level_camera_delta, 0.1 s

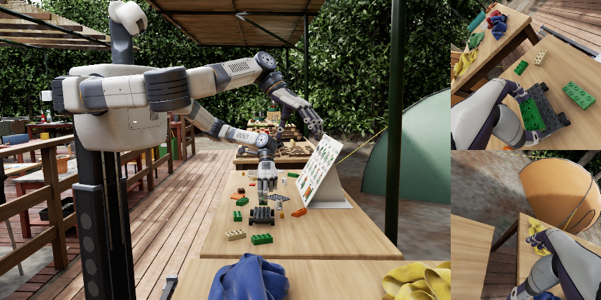R 203 114 972, 0 100 0, 88 0 -48, 96, tips 15 -12 123, 21 106 124, 4 106 125, -13 107 122, -28 104 102. L 131 384 1278, 0 100 0, 13 0 99, 58, tips 16 -9 124, 24 -82 125, 6 -82 125, -10 -43 56, -22 -42 51. Base. Camera 468, -1 15 99, 100 4 0

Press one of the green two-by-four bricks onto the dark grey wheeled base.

R500500500 L497502498500500500485t501478497i499511499m500510498r500500500l500500500
